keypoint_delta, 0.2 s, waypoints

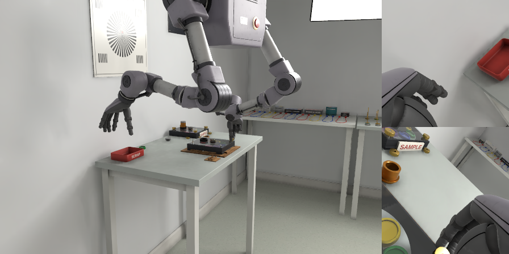R 218 375 1659, -1 100 0, 22 0 97, 17, tips 15 30 124, 22 62 126, 5 61 125, -12 43 56, -28 40 50. L -276 243 1212, 0 100 0, 78 0 -63, 96, tips 15 12 123, 26 -105 124, 5 -107 125, -16 -106 122, -40 -102 103. Base. Camera 434, 0 19 98, 100 0 0

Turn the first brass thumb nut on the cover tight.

R499500501496500520509500480t503513496i499491497m500496499r500500500l500499501 L500500501500500499500500499t500500500m500500500r500500500 B500500500
